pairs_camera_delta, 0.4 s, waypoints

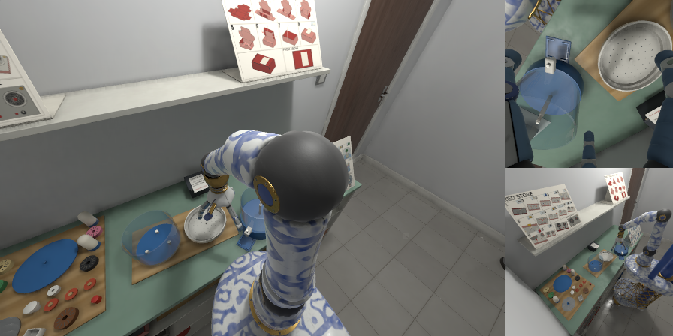R -107 169 644, -1 72 70, -69 -51 52, 142, tips 0 -91 141, 78 45 142, -79 46 141. Base. Camera 1622, 0 -73 -69

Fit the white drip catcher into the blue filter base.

position x=-47 y=+19 z=-16 rotation rx=-0.2 ry=+0.5 rz=+0.9 thumb thumb_x=+0 thumb_y=+7 thumb_z=+4 index index_x=-8 index_y=-4 index_z=+5 middle middle_x=+8 middle_y=-4 middle_z=+6 | base forward=+0 left=+0 turn_left=+0.0
